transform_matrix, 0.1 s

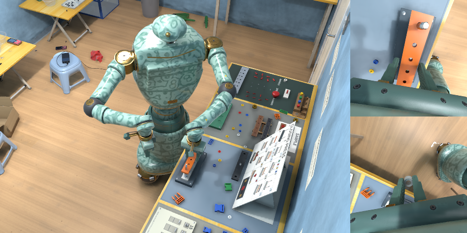R 531 -231 139, 0 0 -100, -100 -7 0, 18. L 585 -14 95, 0 -1 -100, -63 -77 1, 43. Base. Camera 1547 -378 1479, -66 19 -73, 27 96 1
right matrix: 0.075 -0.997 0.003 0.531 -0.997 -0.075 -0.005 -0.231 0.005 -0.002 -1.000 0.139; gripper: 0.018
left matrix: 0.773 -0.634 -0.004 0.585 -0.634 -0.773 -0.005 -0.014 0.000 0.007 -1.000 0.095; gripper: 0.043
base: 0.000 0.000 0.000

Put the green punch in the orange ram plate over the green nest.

right gripper: 0.000
left matrix: 0.776 -0.631 -0.005 0.586 -0.631 -0.776 -0.001 -0.009 -0.003 0.004 -1.000 0.108
base: 0.000 0.000 -0.001
